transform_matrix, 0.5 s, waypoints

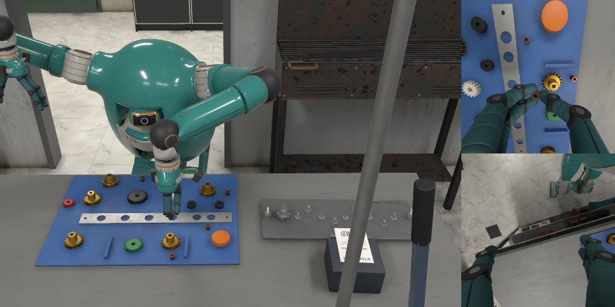R 301 -319 211, 0 0 -100, 0 100 0, 126, tips 0 -75 146, 12 74 147, -12 74 147. L 542 251 89, 1 0 -100, 98 18 1, 0, tips 0 9 145, 12 -10 147, -12 -7 146. Base. Camera 1402 625 902, -80 -20 -56, -24 97 0
right matrix: -1.000 0.000 0.004 0.301 0.000 1.000 0.001 -0.319 -0.004 0.001 -1.000 0.211; gripper: 0.126; thumb: 0.000 -0.075 0.146; index: 0.012 0.074 0.147; middle: -0.012 0.074 0.147
left matrix: -0.179 0.984 0.007 0.542 0.984 0.179 -0.004 0.251 -0.005 0.006 -1.000 0.089; gripper: 0.000; thumb: 0.000 0.009 0.145; index: 0.012 -0.010 0.147; middle: -0.012 -0.007 0.146
base: 0.000 0.000 0.000

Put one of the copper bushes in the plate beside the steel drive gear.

right matrix: -1.000 0.000 0.004 0.301 0.000 1.000 -0.001 -0.319 -0.004 -0.001 -1.000 0.211
left matrix: -0.124 0.992 -0.003 0.464 0.992 0.124 -0.004 0.422 -0.004 -0.004 -1.000 0.088; thumb: 0.000 0.008 0.145; index: 0.012 -0.008 0.146; middle: -0.012 -0.006 0.146
